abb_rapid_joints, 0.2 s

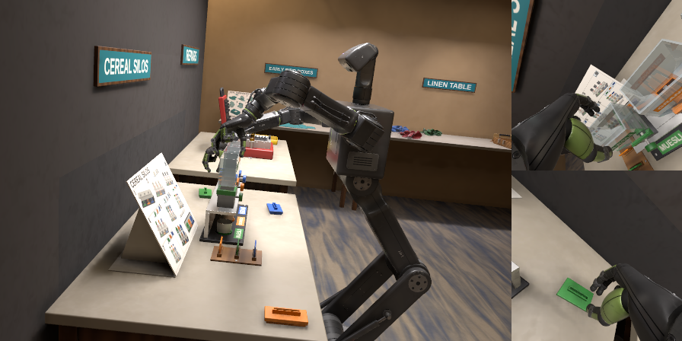R joints 82 62 -97 89 -112 43 -149, 567 -353 123, -2 0 -100, 99 11 -2, 23, tips 15 27 124, 24 65 125, 6 65 125, -10 40 66, -21 39 59. L joints 116 29 -107 115 70 -89 74, 474 130 301, -1 36 -93, -100 4 3, 68, tips 15 -5 125, 24 -88 126, 6 -88 126, -10 -40 62, -22 -39 56. Torso joints 426. Base. Camera 385 1697 605, 0 -97 -22, -99 -2 10
T_ROB_R: MoveAbsJ [81.7,61.9,-97.4,88.6,-112.2,42.5,-148.7], vmax, fine, tool0;
T_ROB_R: g_MoveTo 23.0;
T_ROB_R: Set_thumb [15.0,27.2,124.4];
T_ROB_R: Set_index [23.9,65.2,125.3];
T_ROB_R: Set_middle [6.4,65.3,125.2];
T_ROB_R: Set_ring [-10.0,40.3,66.0];
T_ROB_R: Set_little [-21.4,38.7,59.3];
T_ROB_L: MoveAbsJ [116.5,29.5,-107.2,114.6,70.3,-89.3,74.4], vmax, fine, tool0;
T_ROB_L: g_MoveTo 67.9;
T_ROB_L: Set_thumb [15.2,-5.1,124.7];
T_ROB_L: Set_index [23.9,-87.9,125.7];
T_ROB_L: Set_middle [6.2,-88.0,125.6];
T_ROB_L: Set_ring [-9.9,-40.3,62.0];
T_ROB_L: Set_little [-21.8,-39.4,56.2];
Set_torso [426.3];
Set_base [0.0,0.0,0.0];

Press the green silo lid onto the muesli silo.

T_ROB_R: MoveAbsJ [78.6,56.4,-99.1,81.6,-112.6,37.3,-149.1], vmax, fine, tool0;
T_ROB_R: g_MoveTo 22.4;
T_ROB_R: Set_thumb [15.0,28.2,124.4];
T_ROB_R: Set_index [23.9,66.2,125.3];
T_ROB_R: Set_middle [6.4,65.3,125.5];
T_ROB_R: Set_little [-21.2,38.6,59.2];
T_ROB_L: MoveAbsJ [119.3,35.6,-104.5,113.5,75.3,-88.7,66.9], vmax, fine, tool0;
T_ROB_L: g_MoveTo 67.2;
T_ROB_L: Set_thumb [15.2,-6.0,124.7];
T_ROB_L: Set_index [23.9,-88.2,125.7];
T_ROB_L: Set_middle [6.2,-88.2,125.6];
T_ROB_L: Set_ring [-9.9,-40.3,64.0];
T_ROB_L: Set_little [-21.9,-39.9,57.7];
Set_torso [425.3];
